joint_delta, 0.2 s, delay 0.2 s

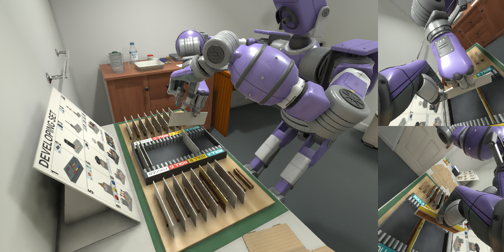R joints 126 36 -88 98 104 -53 -35, 538 -1 1029, 27 5 -96, 0 100 5, 0, tips 15 41 124, 17 53 125, 7 45 63, -10 42 56. L joints 113 29 -61 84 91 -70 -30, 596 16 1079, 24 -8 -97, -19 97 -13, 3, tips 15 -34 124, 16 -60 126, 7 -43 71, -10 -41 64. Torso joints 395. Base. Camera 824 536 1348, -38 -76 -52, -90 44 0

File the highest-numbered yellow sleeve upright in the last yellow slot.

R515504470528409547688500t501511496i502491496m500500500r500499501 L501582472597431529703499t500500500i500501500m500499503r500501501
